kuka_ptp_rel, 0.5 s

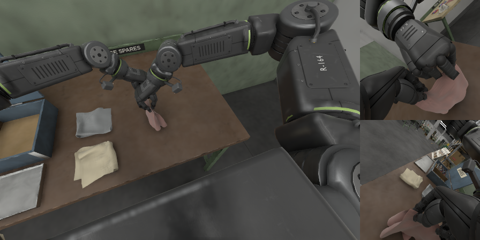R joints 102 37 -109 111 110 -43 -26, 435 -21 147, 0 -2 -100, 1 100 -2, 0, tips 10 30 105, 20 40 105, 6 43 106, -8 36 47, -18 35 43. L joints 95 26 -102 88 118 -49 -40, 514 -21 146, 0 -2 -100, 1 100 -2, 0, tips 12 -32 105, 21 -40 105, 6 -42 106, -8 -36 47, -18 -35 43. Torso joints 689. Base. Head -20 58. Camera 119 -24 545, 49 -18 -85, -34 -94 0

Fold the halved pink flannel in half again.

R: PTP_REL {A1 -0.61, A2 -7.38, A3 -2.96, A4 -3.36, A5 -2.89, A6 2.79, A7 4.42}
L: PTP_REL {A1 -3.70, A2 5.25, A3 0.28, A4 1.69, A5 0.78, A6 1.58, A7 -5.54}
